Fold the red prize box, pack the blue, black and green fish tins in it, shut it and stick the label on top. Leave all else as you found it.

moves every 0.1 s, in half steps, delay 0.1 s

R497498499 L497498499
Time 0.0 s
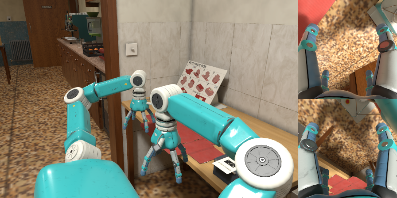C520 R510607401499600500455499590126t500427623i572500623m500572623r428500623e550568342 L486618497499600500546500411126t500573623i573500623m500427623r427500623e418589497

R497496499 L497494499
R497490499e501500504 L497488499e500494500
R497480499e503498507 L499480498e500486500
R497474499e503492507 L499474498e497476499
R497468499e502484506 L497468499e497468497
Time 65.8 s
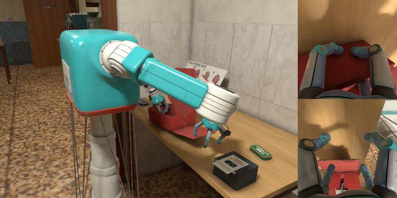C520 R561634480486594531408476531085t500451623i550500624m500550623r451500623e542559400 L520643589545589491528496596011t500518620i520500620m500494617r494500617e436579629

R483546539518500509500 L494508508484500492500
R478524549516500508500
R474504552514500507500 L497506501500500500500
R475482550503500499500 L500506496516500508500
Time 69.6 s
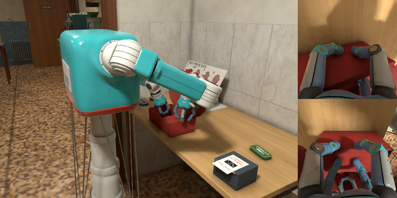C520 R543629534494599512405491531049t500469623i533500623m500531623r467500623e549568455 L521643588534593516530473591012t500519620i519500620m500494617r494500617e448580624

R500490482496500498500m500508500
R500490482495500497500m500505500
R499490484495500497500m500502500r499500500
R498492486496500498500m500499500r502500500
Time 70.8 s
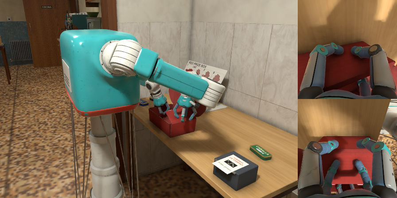C520 R543627529496600508405493532050t500468623i532500623m500532623r469500623e550566453 L521643588534593516530473591012t500519620i519500620m500494618r494500617e448580624

R494512508502500501500 L500498500
R495516506504500502500
R498522504504500502500
R501524503
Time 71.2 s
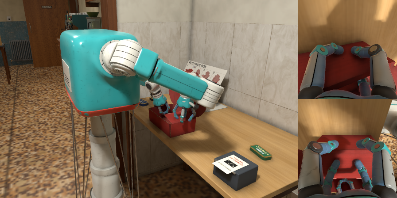C520 R542629531495599510405492532050t500468623i532500623m500531623r469500623e549568454 L521643588534593516530473591012t500519620i519500620m500494618r494500617e448580624

R504526500498500499500r499500500
R507530499495500497500
R505528498493500496500
Rr497500502
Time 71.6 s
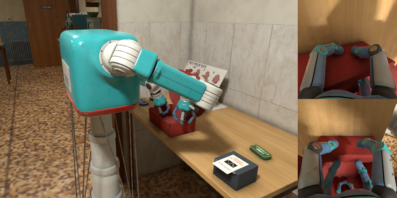C520 R542634532495599509405493531051t500468623i532500623m500533624r468500623e548570455 L521643588534593516530473591012t500519620i519500620m500494618r494500617e448580624

hold
hold
hold
R501510503496500498500t500506500i495500500r501500500
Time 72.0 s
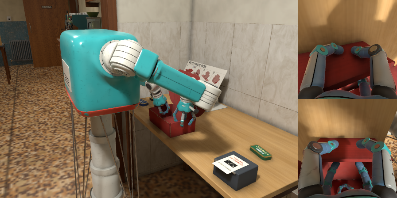C520 R542635532495600508405493531051t500468623i532500623m500533624r467500624e548570456 L521643587534593516530473591012t500519620i519500620m500494618r494500617e448580624

R501518507493500496500
R504526511489500495500m500499499r501500499
R508532511490500493500t500506499i495500500
R510532512495500487500t500506499i495500500
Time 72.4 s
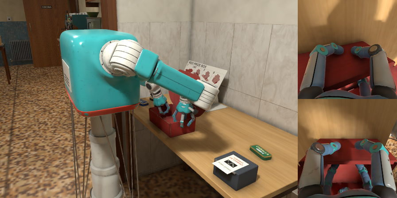C520 R543639534497600503405497531046t500474623i527500623m500533623r467500623e546571462 L521643587534593516530473591012t500519620i519500620m500494618r494500617e448580624

R511526510502502479500t500505500i495500500
R511520505508502475500t500499500i495500500m500499500
R508512502512500475500i495500500m500500501 L500498500t500481488i471500481m500523481r522500482
R507508499512500475500t500505498i493500497m500493498r507500498 Lt500486493i478500488m500516489r515500490
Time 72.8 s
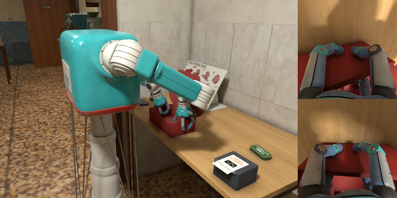C520 R545644535512599506406510532043t500477623i523500623m500534623r467500623e545573462 L521643588534593516530473591012t500519620i519500620m500494618r494500617e448580624

R506506496512500475500t500518492i477500488m500475491r524500491
R503502495512500475500t500527484i466500475m500460479r537500480
R502498492511500478500t500523485i468500476m500463479r534500480 Lt500483491i475500485m500519485r519500486
R501496494506500487500t500518488i472500479m500471484r528500483 Lt500480488i472500481m500522481r522500482
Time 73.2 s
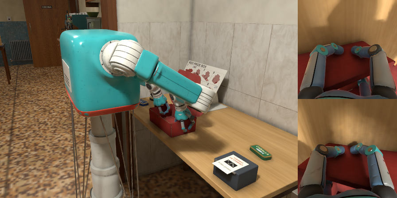C520 R547645534532594515409525533011t500492617i510500617m500516617r484500617e544575458 L521643588534592516530473591012t500519621i519500620m500494618r494500617e447580624

Rt500514490i476500481m500478486r523500485 Lt500478486i469500478m500525478r524500479
R501496498
hold
Ri475500480
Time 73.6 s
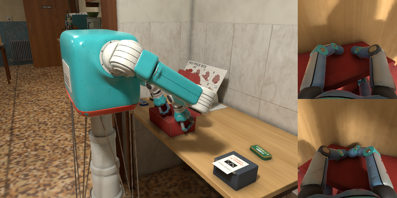C520 R547645534533593516409526533011t500491617i510500618m500516617r484500618e545575458 L521643588535592516530473591012t500519621i519500620m500494618r494500617e448580624

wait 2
B504500500
B516500500
B529500500
B534500500
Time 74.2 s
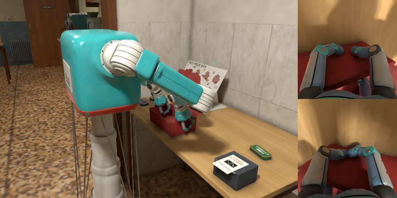C520 R553645537533593516409527533011t500491617i510500618m500516617r484500618e551575461 L527643590535592516530473591012t500519621i519500620m500494618r494500617e453580627

Lt500481488i472500481m500522481r522500482 B528500500
Lt500479486i469500478m500525478r524500479 B514500500
hold
hold
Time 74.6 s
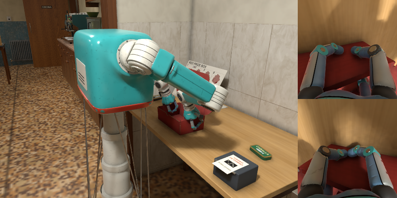C520 R560645540533593516409526533011t500491617i510500618m500516617r484500618e557575464 L534643594534593516530473591012t500519621i519500620m500494618r494500617e460580630

hold
Lt500481488i471500481m500523481r522500482
Lt500480487i470500479m500524479r523500480
Lt500479486i469500478m500525478r524500479
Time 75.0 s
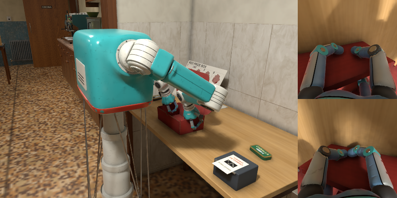C520 R560645540533593516409526533011t500491617i510500618m500516617r484500618e557575464 L534643594534593516530473591012t500519620i519500620m500494618r494500617e460580630

hold
hold
R502496496517494497500 L503496508492502485500
R504494491534488494500 L508496515484506470500
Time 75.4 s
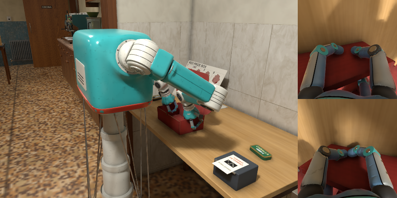C520 R560645540533593517409526533011t500491617i510500618m500516617r484500618e558575461 L534643594535592515530473592012t500519620i519500620m500494618r494500617e458580631

R501496489538486494500 L505498513483510463500
R499502493537486493500 L501504512486512464500
R495506496528488489500m500477484r524500482 L497510514495506473500m500526477r526500477
R494508495520488487500 L499516515503500481500
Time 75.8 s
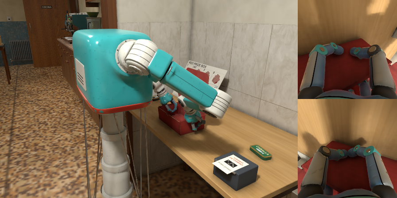C520 R561644540537585539409524534011t500492617i511500617m500516618r484500619e557578451 L535642594558582500532477592011t500516619i519500618m500492619r492500619e447581634

R496514494518486491500 L501520516503498488500
R497518492 L502522519
hold
L500520518t500482488i469500481
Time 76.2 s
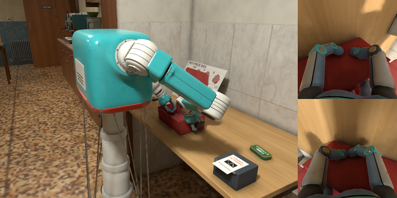C520 R561645540537584539409525534011t500492617i511500617m500516618r484500619e557578452 L535643594560580502531474592011t500516619i519500618m500492619r492500619e446582634

hold
hold
R498518490t500508495i486500491m500488493r513500492 L499518520t500490495i483500493m500515490r515500490
R498524490t500501500i499500500m500499500r501500500 Lt500499500i499500500m500501500r501500500
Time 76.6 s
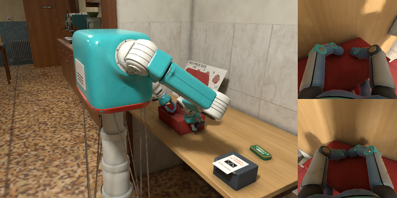C520 R561645540537585538409524534011t500492617i511500617m500516618r484500619e557578452 L535643594560580502531475592011t500516619i519500618m500492619r492500619e446582634

R499524488t500498500i501500500m500501500r499500500 L498518521t500502500i501500500m500499500r499500500
Rt500497500i502500501m500502500r497500500 Lt500503500i502500500m500498500r498500500
R497522483t500497500i503500501m500504500r496500500 L494514522t500504500i504500501m500497500r497500500
Rt500490502i508500502m500509502r491500501 Lt500508501i508500502m500489501r489500501
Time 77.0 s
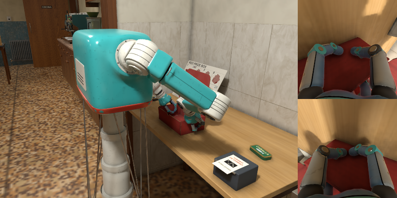C520 R561645540537583541409524534017t500488618i515500618m500518618r482500620e556579451 L535644594560580502530475592016t500519619i520500618m500489620r489500620e445582633

Rt500485503i513500503m500514503r491500502 Lt500509502i508500503m500481502r482500502
R499524479t500482504i516500504m500516504r492500502 Lt500507503i506500504m500479503r479500503
Ri511500504m500516504r495500502 L493516519502504496500m500481502r487500502
R503524479506492492500t500496502i504500502m500513503 L494514517t500502502m500485502r496500501
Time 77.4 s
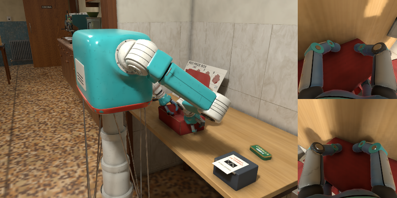C520 R560645541536582544408523532046t500471622i528500622m500531622r473500622e556579450 L535643594560580503529475592042t500528622i529500622m500472622r472500622e446583633

R501516485503494490500m500509502r498500501 L496506513505502498500m500490501
R499506488496498489500 L498496508508498502500
R496492494489502495500m500502500 L503488504509496509500m500498500
R496476498483504503500m500499500 L504478497504496520500m500502500
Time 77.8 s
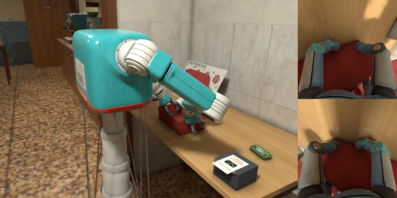C520 R560645540538585537409527533058t500470623i530500623m500542624r471500623e556579452 L535643595556583509527472592055t500529623i529500623m500461623r470500623e448583632

R492454503477504515500m500497499 L500460491499496533500i501500500m500505500
R484438501469504527500m500492499 L493440488496496545500m500508500
R479422497463504535500m500489499 L484420483492496552500m500508500
R475416492461502539500 L478414482491496554500
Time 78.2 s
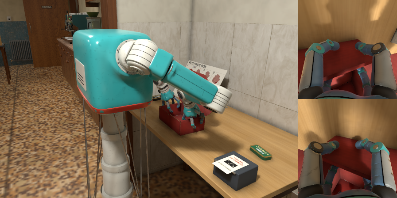C520 R558633539523596516407517532052t500470623i529500623m500535623r471500623e561569461 L533632593528596509530483594049t500529623i530500623m500467623r470500623e461574633

R478434494468500538500 L481434489487500549500
R487462496477500533500 L487462494486502538500
R495484497488500521500 L493482496489500522500
hold
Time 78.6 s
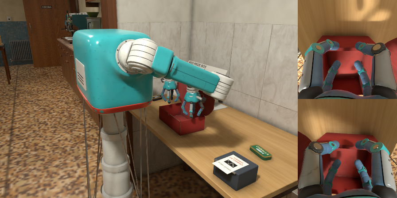C520 R554624538500600499405500531046t500470623i529500623m500530623r471500623e562563467 L530623592501600501532499595046t500529623i530500623m500470623r470500623e470568633

hold
hold
R498498499498502499500t500505500i496500500m500496500r503500500 L501500498502500501500t500496500i497500500m500504500r503500500
R498500499496502498500i495500500m500495500r504500500 L502502496505502503500t500495500i496500500m500505500r504500500
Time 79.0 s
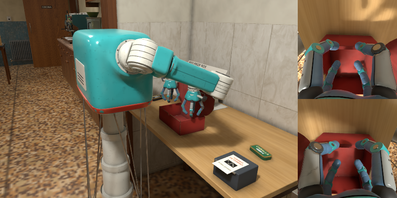C520 R554624538500600498405500531045t500471623i529500623m500529623r471500623e562563467 L530623591500600501532499595044t500528623i530500623m500471623r471500623e470568632

R500500500495502497500t500505500m500495500r504500500 L502502496505502503500t500495500m500505500
R501500498495502496500t500505500i495500500m500495500r504500500 L501500498505502503500t500495500i496500500m500505500r504500500
R498500499495502496500t500505500i495500500m500495500r504500500 L501500498505500503500t500495500i496500500m500505500r504500500
R498500499t500505500i495500500m500495500r504500500 L502500496505500503500t500495500i496500500m500505500r504500500
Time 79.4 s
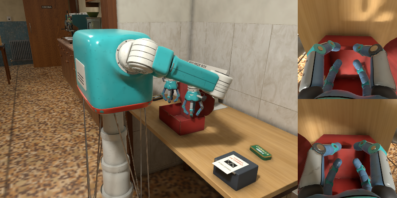C520 R555624538502600495405503532034t500477623i524500623m500524623r475500623e562563469 L530623591498600505533496594034t500523623i526500623m500476623r475500623e472568631

R500500500495500497500t500505500i495500500m500495500r504500500 L502502496505502503500t500495500i496500500m500505500r504500500
R500500500495502497500t500505500i495500500m500495500r504500500 L502502496505502503500t500495500i496500500m500505500r504500500
R498500499495502497500t500505500i495500500m500495500r504500500 L501500498505502503500t500495500i496500500m500505500r504500500
R499500497495502497500t500505500i495500500m500494500r504500500 L501500498505500503500t500495500i496500500m500506500r504500500
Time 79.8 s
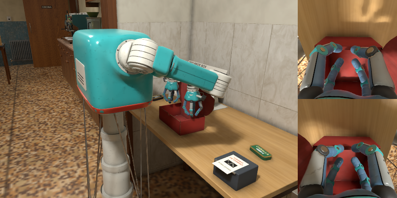C520 R555625538504600491406506533021t500484623i518500623m500518623r480500623e561563471 L531624591496600509534493594020t500516623i521500623m500482623r480500623e475568629

R498500499495502496500t500505500i495500500m500494500r505500500 L500500496505500503500t500495500i496500500m500506500r504500500
R498500499495502496500t500505500i495500500m500494500r505500500 L500500496505502503500t500495500i496500500m500506500r504500500
R498500499t500505500i495500500m500494500r505500500 L502502496505502503500t500495499i496500500m500506499r504500500
R500502500496500498500t500505500i494500500m500494500r505500500 L501502498505500503500t500495499i495500500m500506499r504500500
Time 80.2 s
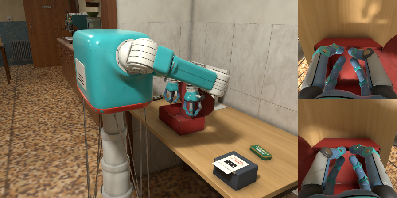C520 R555625538506599488406510534010t500489623i513500623m500512624r485500623e561563473 L531625590494599512535490593010t500511623i517500623m500488624r483500623e477568627

R500508500496500498500t500505500i494500500m500494500r505500500 L499508497t500495500i495500500m500506500r505500500
R498514499t500505500i494500500m500494500r505500500 L499514497i495500500m500505500r505500500
R498518499t500505499i494500499m500494499r505500500 L498518499t500496500i495500500m500505500r505500500
R498516499t500504499i494500499r505500500 L498518499t500497500i495500500m500504500r505500500
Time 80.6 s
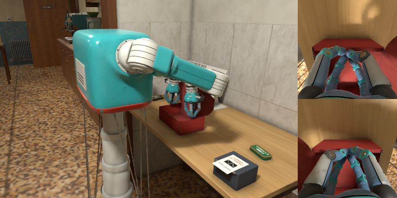C520 R555628538507599486407511534000t500494624i509500625m500507625r489500624e560564474 L532627590493599514535489593000t500506623i512500623m500493624r488500623e477569626

R500512500r506500499 Li495500500r505500500
Ri494500498r507500499 Li494500500r506500500
Rt500506497i490500495m500493497r508500496 L497510501i493500499r507500499
Rt500507496 Lm500504498r506500498
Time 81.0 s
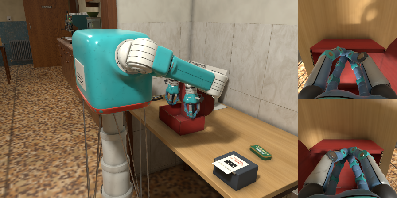C520 R554629538507599486406511534000t500494625i509500626m500505624r491500625e560564474 L532628590494599515535488593000t500505624i509500625m500493625r491500625e478569626

Ri489500494 Lt500487492i481500488m500521487r520500487
Ri489500495 Lt500477483i468500474m500534472r533500473
R502514496t500506497 L500514500t500470473i460500459m500541456r540500458
R502520496 L501518498t500471474i462500461m500540457r539500459
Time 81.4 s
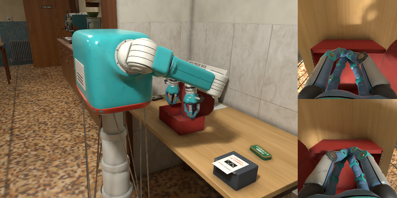C520 R554629538507599486406511534000t500495624i509500625m500505624r491500624e560564474 L531628590493599515535488593000t500503623i507500623m500495624r493500624e477569626

R502522496 L499520497i463500462m500539458r539500460
Lt500472476i463500463r538500461
hold
Ri490500495
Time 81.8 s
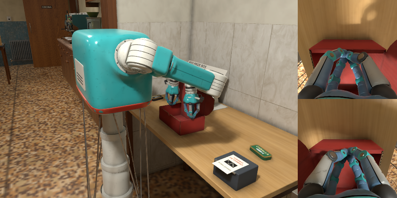C520 R554629538507599486406511533000t500494624i509500625m500505624r491500624e560564475 L532629590494599515535488593000t500503622i506500622m500495624r493500623e478569626

hold
hold
Rt500505497i491500495m500494497r506500496 Lt500473477i464500465m500538460r537500463
Rt500496499i500500497m500504499r498500498 Lt500487488i477500480m500525477r524500478
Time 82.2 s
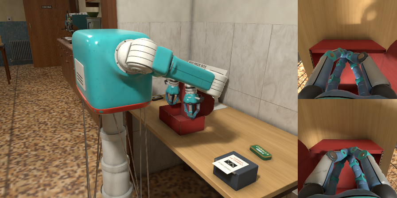C520 R554629538507599486406511533000t500494624i509500625m500505623r491500624e559564475 L532629590494599515535488593000t500503622i506500622m500495624r493500623e478569626

Rt500481500i516500499m500519500r484500499 Lt500511499i505500497m500497495r495500496
Rt500475500i525500499m500528501r476500500 Lt500527502i525500501m500473500r475500500
Rt500478500i527500500m500531502r478500500 Lt500529502i526500502m500471501r474500501
Rt500487499i517500500m500534505 Lt500529504i527500504
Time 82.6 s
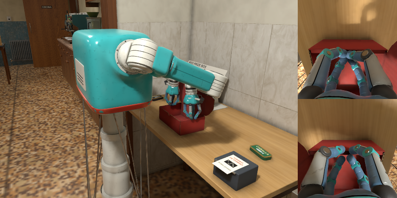C520 R555630538507599486406511534021t500475624i523500624m500510617r476500623e559565474 L532630590494599514535489593013t500511619i513500619m500485622r483500622e478570626

Rt500494499i507500499 Lt500526503i523500503
Ri501500500m500507501 Lt500521502i520500502
Rm500498500 Lt500510501i518500502
Rm500495500 Lt500497501i517500503
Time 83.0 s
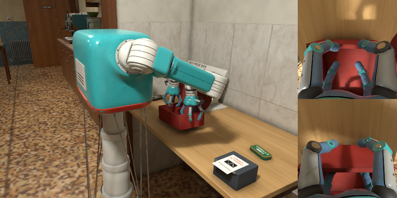C520 R555632538506599486406511534058t500466623i534500623m500538623r466500623e559565474 L532630590493599515535488593063t500542623i533500620m500466623r467500623e478570626

Rm500496500 Lt500492500i514500503
Lt500493500i510500503
R500498500 Lt500496499i501500502m500507499r506500499
Lt500487497i477500496m500520494r519500494
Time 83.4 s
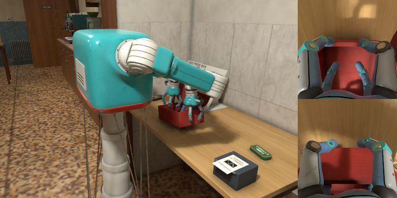C520 R555632538506599486406511534054t500466623i534500623m500534623r466500623e559565474 L532630590494599515535488593057t500537623i545500624m500467623r467500623e478570625

Lt500478492i462500487m500531486r531500486
Lt500475491i463500484m500528485r528500485
R498492499 L500496500t500488497i481500493m500509496r510500496
R498476499 L500476500t500516507i519500508m500473510r474500510
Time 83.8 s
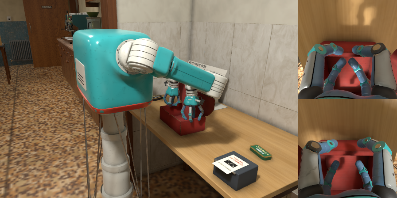C520 R555632538506599486406511534054t500466623i534500623m500534623r466500623e559565474 L531631590493599514535489593011t500515616i516500616m500491614r491500613e477570626

R502460496504500502500 L500456504496500498500t500521508i523500508m500468510r468500511
R514452489518500509500 L501450521482500491500t500517505m500472508r472500508
R526456470530500512500 L494454539471500486500i509500501m500490501r490500501
R527474431531500509500 L465472563473500482500t500500499i500500499m500501499r500500499
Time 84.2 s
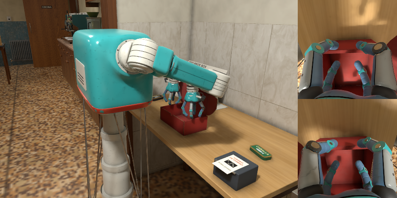C520 R557624536503600495406504534054t500466623i534500623m500534623r466500623e563562464 L532623593497600506534495594058t500534624i536500624m500463624r464500624e471567632

R517488406525500503500 L440488573480502481500t500499500m500504499r503500499
R507496432514500503500 L452496548
L481498515497500496500i499500500
R501500498 L501500503
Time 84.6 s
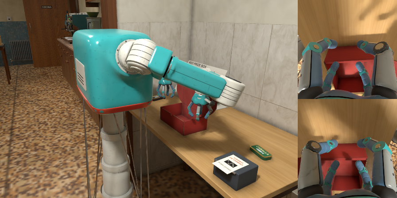C520 R560621522500599510406496534054t500466623i534500623m500534623r466500623e565563445 L524620604507600494535503593055t500534623i535500623m500466623r465500623e456565641

hold
hold
hold
R499498502t500501500i499500500r501500500
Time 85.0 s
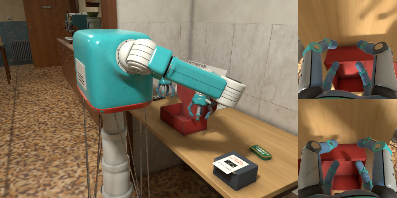C520 R560622522499600510406496534054t500466623i534500623m500534623r466500623e565563445 L524621604507600494535503594054t500533623i534500623m500466623r466500623e456565641

R500500509496500498500t500505500i495500500m500495500r505500500
R497502516493498496500
R496502518493498496500t500505500i495500500m500495500r505500500
R496502518493498496500t500505500i495500500m500495500r505500500
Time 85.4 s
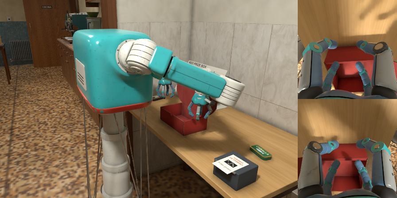C520 R560622525501600506406499534045t500471623i530500623m500530623r471500623e565563450 L524621604507600494535503594054t500533623i534500623m500466623r466500623e456565641

R497502519493498496500t500505500i495500500m500495500r505500500
R495502520493500496500t500505500i495500500m500495500r505500500
R495502520492500498500t500505500i495500500m500495500r505500500
R496502518492498498500t500505500i495500500m500495500r505500500
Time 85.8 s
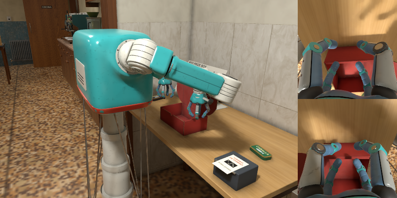C520 R560623529503600501406502533035t500476623i525500623m500525623r475500623e565563457 L524621604507600494535503594054t500533623i534500623m500466623r466500623e456565641

R497502519491498496500t500505500i495500500m500495500r505500500
R497502519491498496500t500505500i495500500m500495500r505500500
R496502518493498496500t500505500i495500500m500495500r505500500
R496502518493498496500t500505500i495500500m500495500r505500500
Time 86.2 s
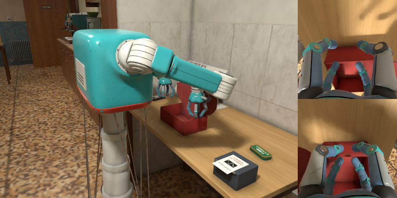C520 R559624533505600494405507531022t500483623i519500623m500519623r481500623e563562465 L524621604507600494535503594054t500533623i534500623m500466623r466500623e456565641

R495502520493500496500t500505500i495500500m500495500r505500500
R495502520492500498500t500505500i495500500m500495500r505500500
R496504518492498498500t500505500i494500500m500495500r505500500
R497504516493498496500t500505500i494500500m500495500r505500500
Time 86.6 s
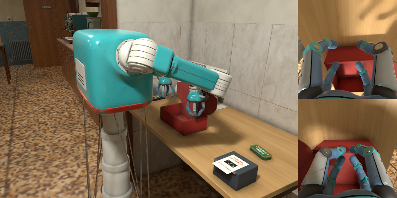C520 R559625537507599488405510530011t500489623i513500624m500513623r487500623e561562472 L524621604507600494535503594054t500533623i534500623m500466623r466500623e456565641

R498508513t500505500i494500500m500494500r506500500
R500514504t500505500i494500500m500494500r506500500
R498518499t500505500i494500500m500494500r506500500
R498516499i494500499m500494499r507500499
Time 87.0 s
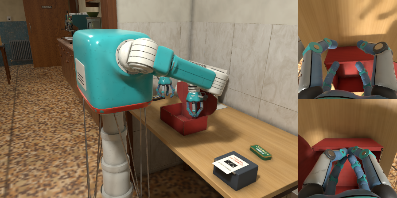C520 R559628539508599486405512529002t500493624i509500624m500509624r491500624e560563475 L524621604507600494535503594054t500533623i534500623m500466623r466500623e456565641

R498508499t500505497i492500496m500493496r508500496
Rt500507496i491500495m500492495r509500495 L500498500
Ri490500496m500492496r509500495
Rt500506497
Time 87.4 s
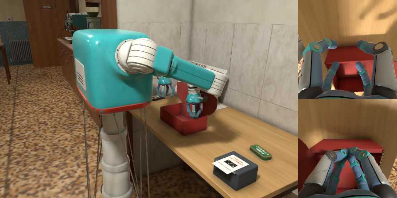C520 R558629539508599486405512529000t500494624i508500624m500507623r492500624e560563475 L524621604507600494535503594054t500533623i534500623m500466623r466500623e456565641

R500510500i491500496
R500516500
R500524500r508500496
R500524500
R500524500t500511494i484500492m500486492r515500491
